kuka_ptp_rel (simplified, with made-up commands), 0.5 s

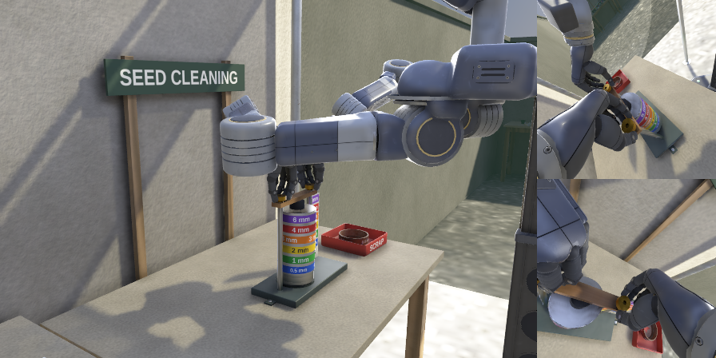R joints 27 108 -99 112 66 -81 102, 463 -79 276, 0 0 -100, 98 -22 0, 27, tips 15 25 124, 21 67 126, 4 66 126, -13 62 122, -28 63 109. L joints 37 88 -85 84 118 -75 -59, 462 71 276, 0 0 -100, 22 98 0, 26, tips 15 -25 125, 21 -65 126, 4 -66 126, -13 -61 122, -28 -63 109. Torso joints 610. Base. Camera -139 1008 561, 55 -81 -21, -83 -56 0

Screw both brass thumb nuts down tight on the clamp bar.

R: PTP_REL {A1 2.61, A2 -0.67, A3 0.57, A4 1.39, A5 -1.66, A6 3.76, A7 -6.17}
R: GRIP(19.8)
R: SET_thumb({thumb_x 0.1, thumb_y 5.5, thumb_z -1.4})
R: SET_index({index_x 0.3, index_y 0.0, index_z -1.0})
R: SET_middle({middle_x -0.1, middle_y -3.3, middle_z -0.4})
R: SET_ring({ring_x -0.1, ring_y -2.5, ring_z 0.3})
R: SET_little({little_x 0.3, little_y -1.9, little_z 0.2})
L: PTP_REL {A1 1.69, A2 0.43, A3 -0.54, A4 2.92, A5 -2.17, A6 3.65, A7 6.68}
L: GRIP(8.4)
L: SET_thumb({thumb_x 0.7, thumb_y -8.8, thumb_z -1.7})
L: SET_index({index_x 0.3, index_y 4.5, index_z -1.1})
L: SET_middle({middle_x -0.1, middle_y 2.6, middle_z -0.9})
L: SET_ring({ring_x -0.1, ring_y 3.0, ring_z -0.1})
L: SET_little({little_x 0.4, little_y 3.2, little_z 0.2})
